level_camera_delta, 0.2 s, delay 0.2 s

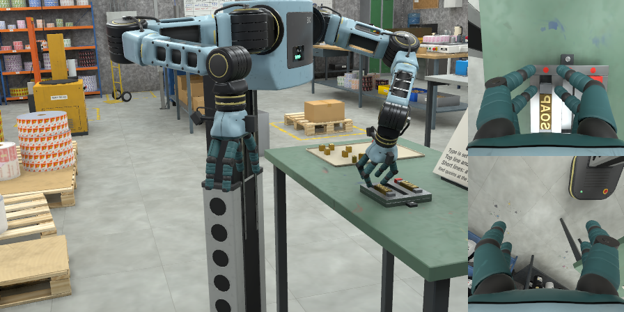R -13 299 999, 0 100 0, 46 0 89, 112, tips 19 -66 131, 19 66 131, -19 66 131, -19 -66 131. L 390 462 1452, -10 91 41, 97 -1 26, 29, tips 19 23 131, 19 -22 131, -19 -22 131, -19 22 131. Base. Camera 1369, -1 25 97, 100 4 0

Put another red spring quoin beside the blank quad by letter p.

R500500500t500500500i500500500m500500500r500500500 L505466515500502501501t500500500i500500500m500500500r500500500 B500500500
